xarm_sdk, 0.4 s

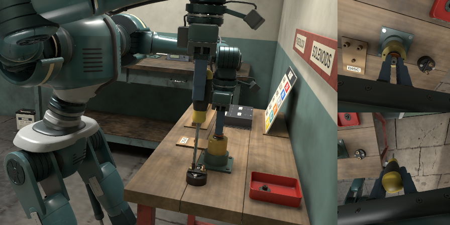R 500 -216 292, 0 1 -100, 33 -94 -1, 29. L 456 101 110, -1 1 -100, 22 -98 -1, 12. Base. Camera 705 -766 428, -41 86 -30, 89 45 6
right.set_servo_cartesian([500.4, -215.6, 292.0, -179.4, 0.0, 19.4])
right.set_gripper_position(224)
left.set_servo_cartesian([455.5, 100.8, 110.3, -179.4, 0.3, 12.5])
left.set_gripper_position(93)
base.move(0.0, 0.0, 0.0)

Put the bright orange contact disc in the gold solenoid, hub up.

right.set_servo_cartesian([500.4, -215.4, 292.9, -179.4, 0.0, 19.4])
right.set_gripper_position(0)
left.set_servo_cartesian([455.4, 100.7, 110.3, -179.5, 0.3, 12.5])
left.set_gripper_position(232)
base.move(-0.3, 0.1, 0.0)
